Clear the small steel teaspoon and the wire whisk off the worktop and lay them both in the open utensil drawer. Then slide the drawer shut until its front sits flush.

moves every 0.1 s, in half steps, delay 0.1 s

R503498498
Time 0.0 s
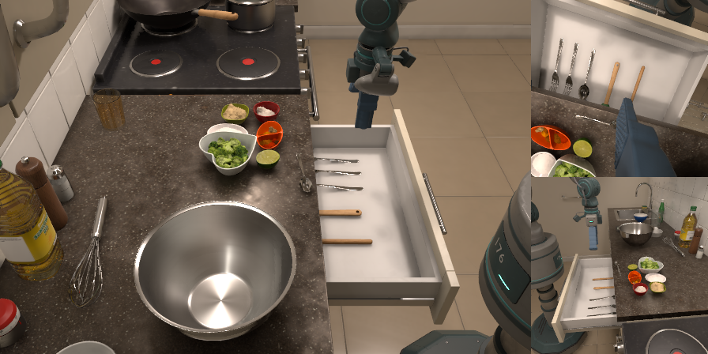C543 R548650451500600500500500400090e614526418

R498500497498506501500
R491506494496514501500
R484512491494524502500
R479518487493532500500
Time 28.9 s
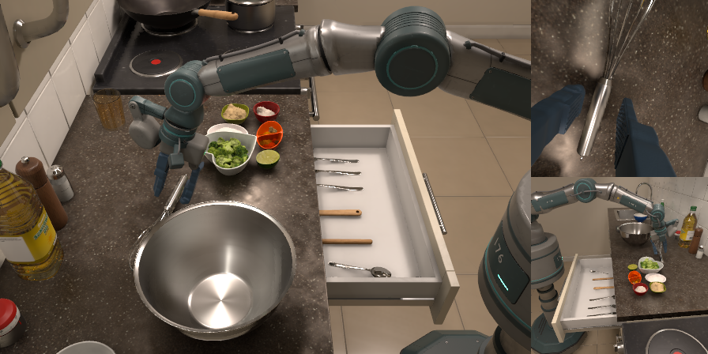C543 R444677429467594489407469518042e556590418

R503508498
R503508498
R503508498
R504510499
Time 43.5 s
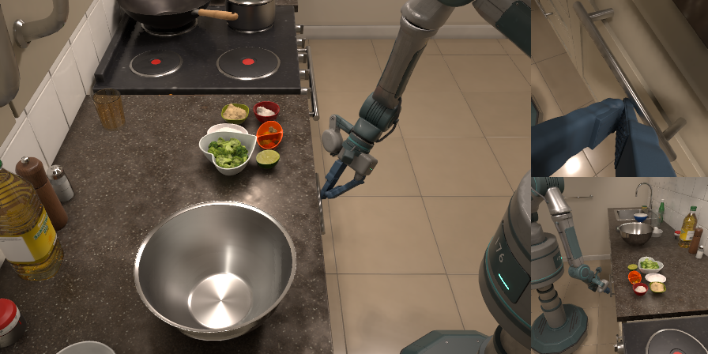C543 R533719466452581467432489572000e586577465

R486496497
R489496498
R490498499
R490498499
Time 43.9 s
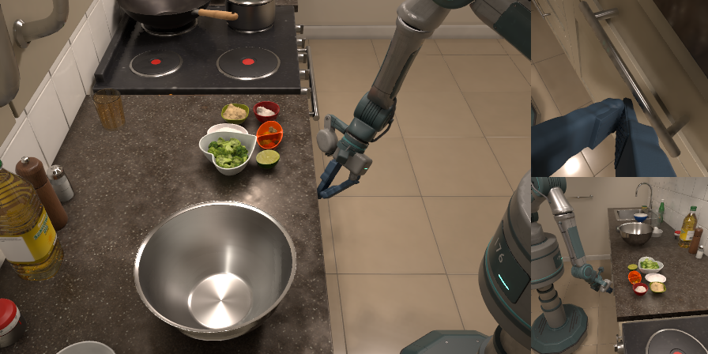C543 R530719465452581467432489572000e585577464

R492498498
R491498497
R489498498
R502498499
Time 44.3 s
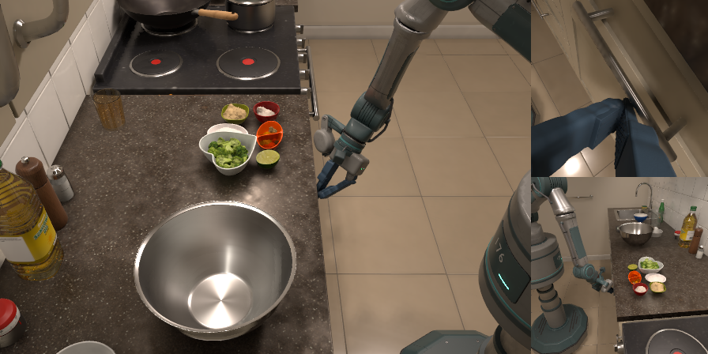C543 R528719465452581467432489572000e584578464

R502496499
hold
hold
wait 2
R513496498
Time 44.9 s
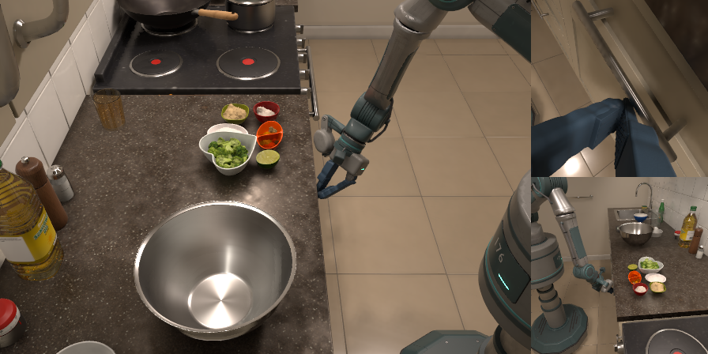C543 R528719465452581467432489572000e584578464

R528494498501500502510
R553492500
R574486499500500500530
R588476499
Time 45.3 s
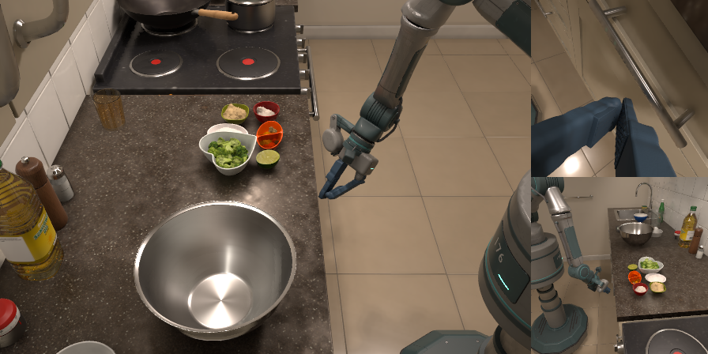C543 R536718466451581468432488572010e587576465

R593466498500500500518
R583462497
R565464497
R537476497
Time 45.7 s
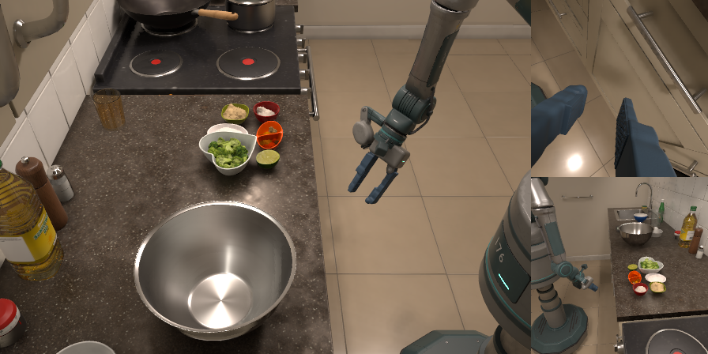C543 R551713466450581468433487573040e597568469

hold
R502498496
hold
hold
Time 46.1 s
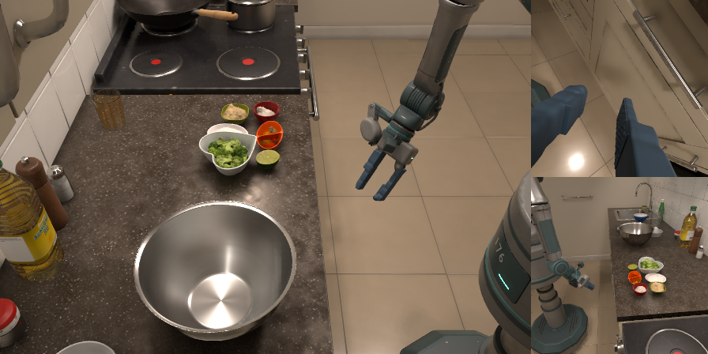C543 R556710466451581468432488573040e601566470

hold
hold
hold
hold
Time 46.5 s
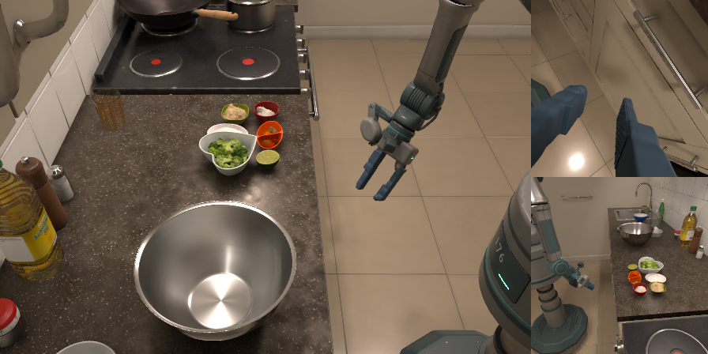C543 R556710466451581468432488572040e601566470

hold
hold
hold
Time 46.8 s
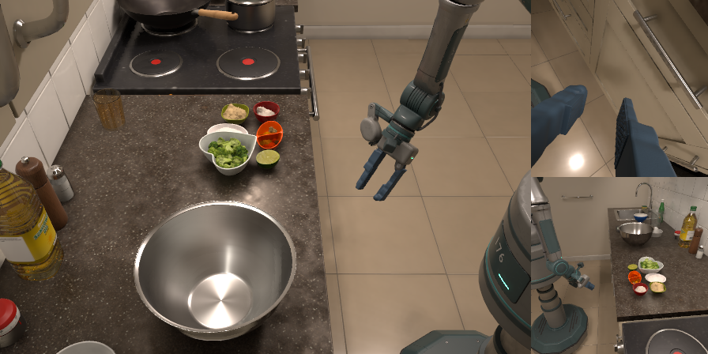C543 R556710466451581468432488572040e601566470

hold
hold
hold
hold
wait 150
done
